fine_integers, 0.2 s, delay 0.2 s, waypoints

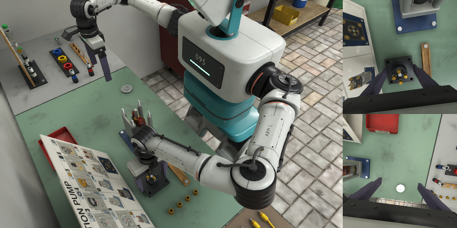R 379 -361 192, 0 0 -100, 4 -100 0, 128. L 431 113 23, 0 0 -100, -100 -4 0, 90. Base. Camera 574 458 815, -36 -54 -76, -82 57 -1
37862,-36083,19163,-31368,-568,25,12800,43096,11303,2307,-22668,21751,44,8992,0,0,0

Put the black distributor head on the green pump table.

37852,-36128,19241,-31365,-567,6,12800,43155,11238,1610,-22664,21715,-10,7965,-10,-1,1
